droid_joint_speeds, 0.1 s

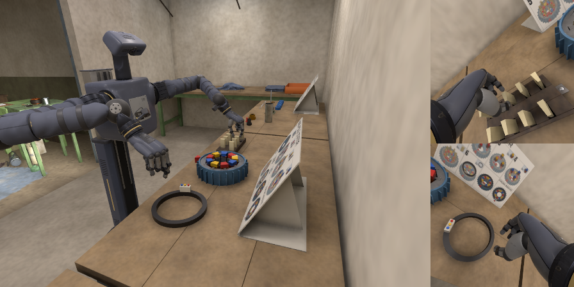R joints 119 88 -112 129 70 -68 45, 450 -350 167, 0 0 -100, 100 0 0, 18, tips 15 23 124, 15 70 126, 7 44 74, -10 41 66, -21 39 59. L joints 105 73 -118 122 52 -53 63, 508 304 82, 4 -1 -100, -100 3 -4, 15, tips 15 -26 124, 15 -68 125, 6 -43 74, -10 -40 66, -22 -39 59. Torso joints 623. Base. Camera 861 -870 505, -36 86 -36, 93 37 -4

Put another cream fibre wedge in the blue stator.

[0.00, 0.00, 0.00, 0.00, 0.00, 0.00, 0.00, 0.81, 0.000, 0.000, 0.000, 0.000, 0.000, 0.000, 0.000, 0.000, 0.000, 0.000, 0.000, 0.000, 0.000, 0.000, 0.000, -0.02, 0.00, 0.00, 0.01, -0.03, 0.00, 0.03, 0.89, 0.001, -0.012, 0.000, 0.001, 0.013, 0.000, 0.000, 0.000, 0.000, 0.000, 0.000, 0.000, 0.000, 0.000, 0.000, 0.000, 0.000, 0.000, 0.00]
